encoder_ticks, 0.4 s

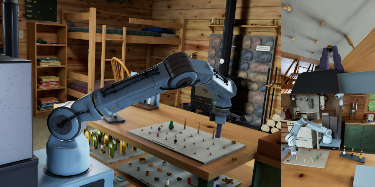R joints 50 59 55 76 -72 82 -140, 629 -234 44, 0 0 -100, 81 58 0, 11. Torso joints 464. Base. Camera -426 -871 432, 67 72 -19, 74 -67 6
2611,2717,2672,2915,1230,2984,450,11,464,0,0,2048

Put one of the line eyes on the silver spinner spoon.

2587,2627,2729,2994,1257,3021,532,0,465,0,0,2048
